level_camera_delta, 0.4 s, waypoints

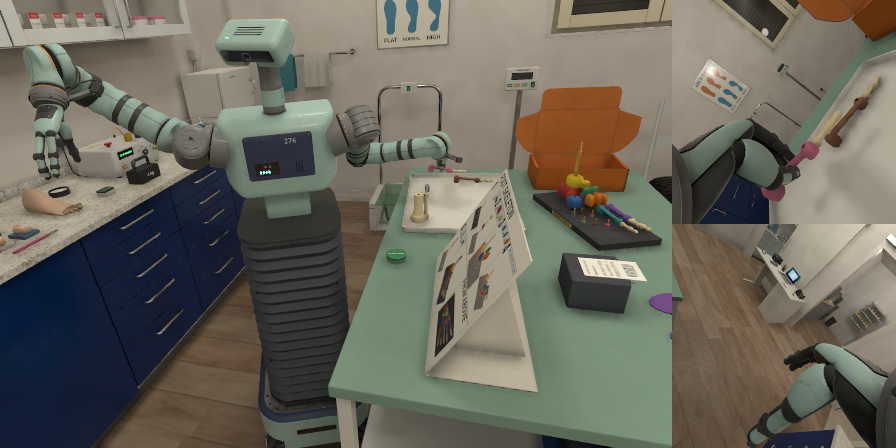R -548 204 770, 0 100 0, 11 0 -99, 81, tips 13 -10 103, 18 89 104, 3 90 105. L 367 521 1504, 3 93 37, -35 36 -87, 6, tips 13 -30 104, 17 -48 105, 3 -48 105. Base. Camera 600, -3 44 90, 100 8 0

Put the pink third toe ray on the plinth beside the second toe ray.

R501500500t500500500 L596473389500536500494t501490496i500507498m500503499
